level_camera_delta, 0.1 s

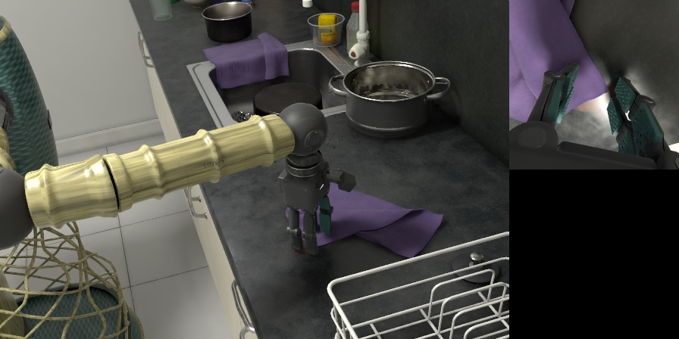R 30 751 924, 2 100 6, -50 6 -86, 50. Camera 1677, -5 54 84, 100 10 0

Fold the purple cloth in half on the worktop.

R500504499500500500500
